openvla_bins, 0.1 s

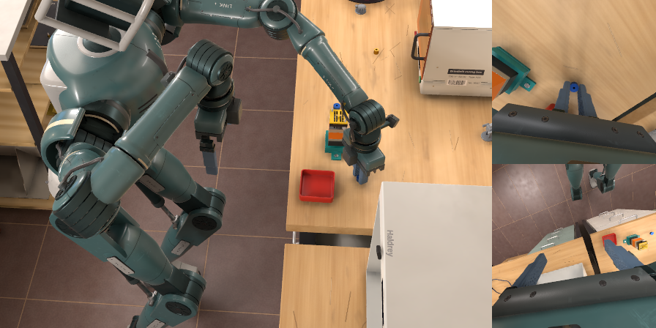R -49 -39 1388, 4 60 80, 20 -79 59, 110. L 268 26 1765, 5 60 80, 42 71 -57, 16. Base. Camera 1448, -4 -61 -79

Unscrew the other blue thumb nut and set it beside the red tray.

128 128 128 128 128 128 255 128 128 128 128 127 128 63 128 128 128
